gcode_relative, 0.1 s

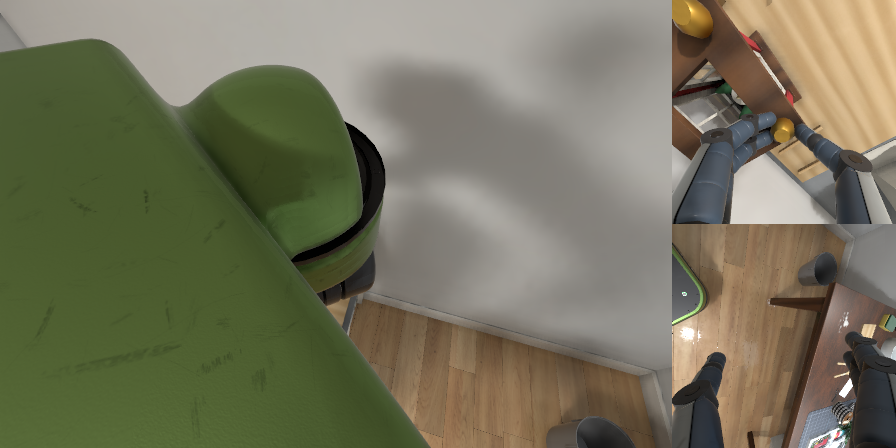R 339 -316 111, 40 -15 -90, 85 -31 43, 126, tips 0 -75 146, 12 74 147, -12 74 147. L 33 822 209, 5 1 -100, -99 -11 -5, 21, tips 0 20 146, 12 -17 147, -12 -19 147. Base. Head 68 55. Camera 59 70 998, 22 54 -82, 93 -38 0

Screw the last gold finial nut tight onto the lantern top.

T2 G91 G1 X0.6 Y-0.1 Z-0.2 A0.0 B0.0 C0.0 S4.8
T2 M100 (thumb) 0.0 -3.5 -1.7
T2 M100 (index) 0.0 2.1 -1.6
T2 M100 (middle) 0.0 3.3 -0.9
